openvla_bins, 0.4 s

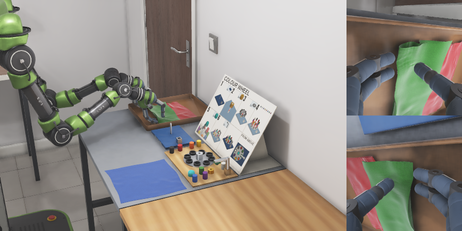R -71 9 2298, 46 73 51, -83 56 -6, 26, tips 0 -23 146, 12 21 147, -12 21 146. L -137 -63 2467, 46 73 51, 79 -59 13, 26, tips 0 22 146, 12 -21 147, -12 -21 147. Base. Camera 972, -2 -92 -40

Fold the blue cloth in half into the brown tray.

124 118 122 127 126 132 78 128 125 128 128 132 128 128 131 128 123 118 122 126 126 132 75 128 131 128 128 126 128 128 125 128 128 128 128
